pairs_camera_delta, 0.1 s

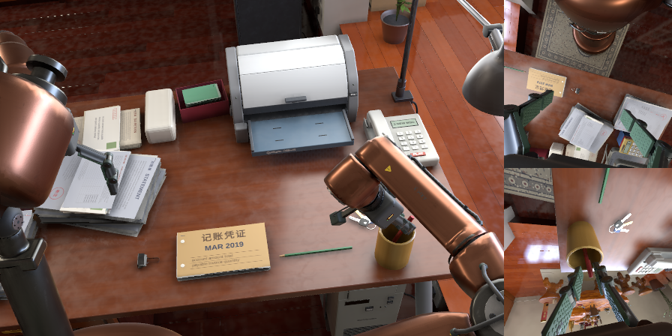R 328 117 1156, 57 34 75, -46 -62 63, 26. L -325 49 961, 7 68 73, -99 12 -1, 138. Camera 1810, -7 -68 -73

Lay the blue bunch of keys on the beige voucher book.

R: position x=-13 y=-17 z=-21 rotation rx=-2.4 ry=-5.6 rz=-0.7 | L: position x=+0 y=+0 z=+0 rotation rx=+0.0 ry=+0.0 rz=+0.0
